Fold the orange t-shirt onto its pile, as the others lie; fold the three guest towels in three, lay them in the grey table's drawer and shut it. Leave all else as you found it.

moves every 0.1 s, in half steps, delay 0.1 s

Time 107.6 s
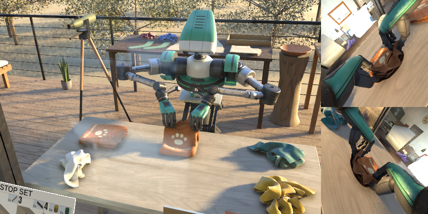C526 R509709617508599489531487406003t520540623i521560627m504556625r487551622l473551609e437661705 L539708606489599494567512574001t517460624i522444626m504443624r487451622l473448609e645677636

R488458483 L498460482e493478492
R487450479 L497454478
R486448477 L496450476
R486448477 L495450472
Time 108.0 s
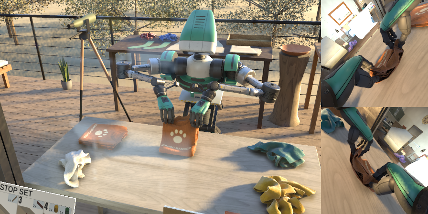C526 R506698612508599489531488406003t520540623i521560627m504556626r487551622l473551609e438657704 L539698601489599494567512574001t517460624i522444626m504443624r487451622l473448609e643673634

R488448475 L493448471
R489448472e510480484 L493450471
R489448472e512476484 L493450471
R489452472 L493454473
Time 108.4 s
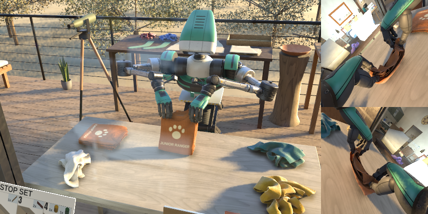C526 R504687607508599490531488406003t520540623i521560627m504556626r487550622l473551609e440653701 L537688595489599494567512574001t517460624i522444626m504443624r487451622l473448609e639669631

R489456474 L493456473
R493468479 L493466479
R496478487 L495478485
R498488494 L498490492
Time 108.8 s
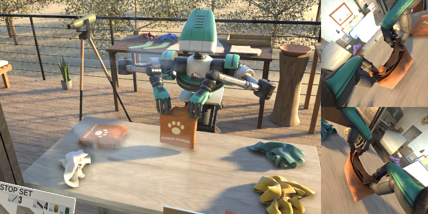C526 R502680602508599490531488406003t520540623i521560627m504556626r487550622l473551609e442651698 L536681590489599494567512574001t517460624i522444626m504444624r487451622l473448609e635666630

hold
L503498501
hold
hold
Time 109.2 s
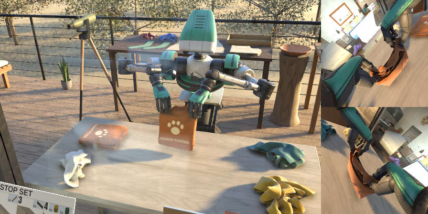C526 R502680602508599489531487406003t520540623i521560627m504556626r487550622l473551609e442651697 L536680590489599494567512574001t517460624i522444626m504444624r487451622l473448609e635666630

L500498500
R501488502498500501500e501512497 L501488502497500499500e494502502
R501470502e506520492 L501468504e487504504
R501452504e511518490 L501452504498500501500e480498509
